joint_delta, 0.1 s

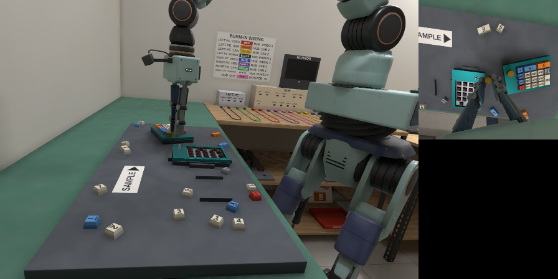R joints 18 41 -9 104 10 36 -33, 477 -211 89, 0 0 -100, -1 -100 0, 19. Torso joints 409. Camera 748 374 253, -52 -80 -29, -85 52 10

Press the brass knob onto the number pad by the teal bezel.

R466494502516503491532481
